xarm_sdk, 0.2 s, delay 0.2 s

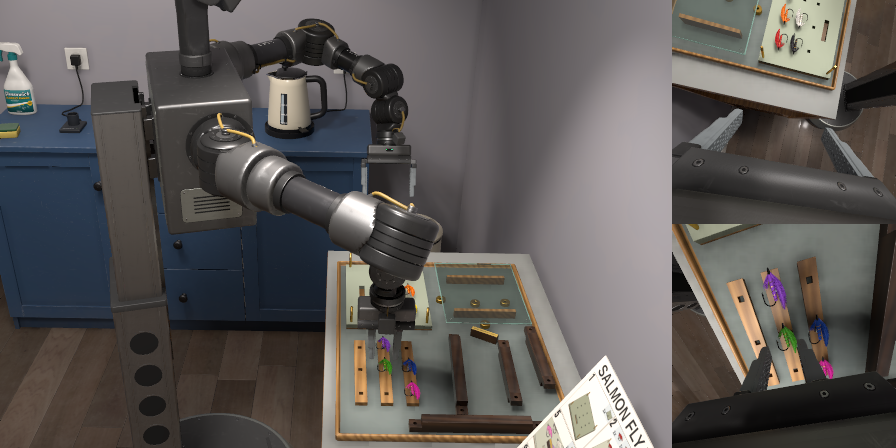R 348 -366 883, -1 1 -100, 96 -29 -1, 36. L 528 148 972, -12 -43 -90, -96 27 0, 110. Base. Camera -81 -1517 1850, 24 84 -48, 96 -26 1
right.set_servo_cartesian([348.0, -366.2, 883.4, -179.6, -0.3, 73.1])
right.set_gripper_position(282)
left.set_servo_cartesian([527.6, 148.4, 972.4, -180.0, -26.3, -105.4])
left.set_gripper_position(850)
base.move(0.0, 0.0, 0.0)

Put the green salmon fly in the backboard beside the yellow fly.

right.set_servo_cartesian([351.6, -367.4, 867.3, -180.0, 0.1, 73.1])
left.set_servo_cartesian([527.6, 148.2, 972.5, -180.0, -26.3, -105.4])
